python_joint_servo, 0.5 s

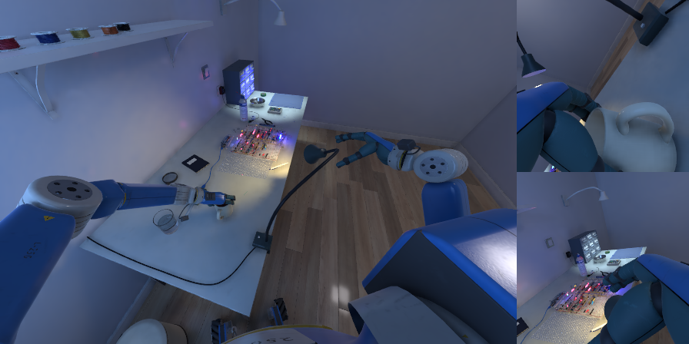R joints -8 36 38 128 70 -68 47, 479 -381 407, 47 69 -54, 86 -49 12, 96, tips 15 -12 123, 21 106 124, 4 106 125. L joints 76 29 -120 61 26 28 27, 619 15 74, 37 -24 -90, 21 96 -17, 77, tips 14 2 125, 22 -90 125, 4 -90 125. Torso joints 699. Base. Camera 132 -23 742, 68 -18 -71, -26 -97 0
right.servo_j([-0.134, 0.630, 0.664, 2.234, 1.215, -1.188, 0.824])
right.gripper.move(0.096)
right.move_thumb(0.015, -0.012, 0.123)
right.move_index(0.021, 0.106, 0.124)
right.move_middle(0.004, 0.106, 0.125)
left.servo_j([1.327, 0.514, -2.088, 1.073, 0.450, 0.490, 0.467])
left.gripper.move(0.077)
left.move_thumb(0.014, 0.002, 0.125)
left.move_index(0.022, -0.090, 0.125)
left.move_middle(0.004, -0.090, 0.125)
torso.move(0.699)
base.move(0.000, 0.000, 0.000)

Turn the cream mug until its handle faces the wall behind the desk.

right.servo_j([-0.134, 0.630, 0.665, 2.235, 1.215, -1.188, 0.825])
left.servo_j([1.336, 0.682, -1.969, 1.375, 0.510, 0.221, 0.418])
left.gripper.move(0.096)
left.move_thumb(0.015, 0.010, 0.123)
left.move_index(0.021, -0.104, 0.125)
left.move_middle(0.004, -0.105, 0.125)
